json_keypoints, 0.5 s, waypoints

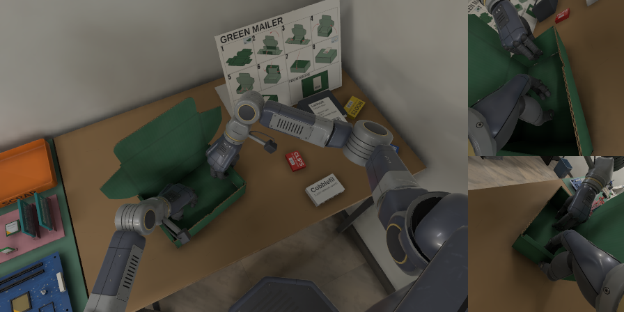R 513 -121 43, 4 -9 -99, -8 99 -10, 5, tips 17 35 122, 22 55 122, 6 55 121, -10 43 52, -23 42 50. L 501 42 18, 1 0 -100, -33 94 0, 29, tips 13 -26 125, 24 -70 126, 6 -70 125, -10 -40 66, -21 -39 60. Base. Camera 186 112 883, 37 -30 -88, -63 -77 -1
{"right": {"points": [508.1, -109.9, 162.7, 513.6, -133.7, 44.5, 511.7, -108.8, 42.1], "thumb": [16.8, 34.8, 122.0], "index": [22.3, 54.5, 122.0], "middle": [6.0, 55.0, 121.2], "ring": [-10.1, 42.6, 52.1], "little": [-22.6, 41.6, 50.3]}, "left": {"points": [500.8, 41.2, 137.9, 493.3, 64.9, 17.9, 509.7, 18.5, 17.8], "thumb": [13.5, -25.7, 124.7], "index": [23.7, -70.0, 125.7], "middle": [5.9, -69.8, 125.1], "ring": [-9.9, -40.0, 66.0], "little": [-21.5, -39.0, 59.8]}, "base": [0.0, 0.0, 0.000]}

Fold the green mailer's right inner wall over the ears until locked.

{"right": {"points": [510.1, -113.5, 137.3, 511.9, -131.6, 18.2, 510.3, -110.6, 16.8], "thumb": [16.6, 40.6, 121.2], "index": [23.1, 58.1, 123.7], "middle": [6.0, 61.1, 123.2], "ring": [-10.2, 42.9, 55.4], "little": [-22.1, 41.7, 50.4]}, "left": {"points": [502.6, 42.7, 129.6, 493.3, 67.9, 9.6, 511.1, 17.5, 9.5], "thumb": [16.9, -21.4, 125.1], "index": [23.6, -70.7, 125.7], "middle": [5.9, -68.9, 125.3], "ring": [-9.9, -40.0, 66.6], "little": [-21.2, -39.0, 59.9]}, "base": [0.3, 0.1, 0.000]}
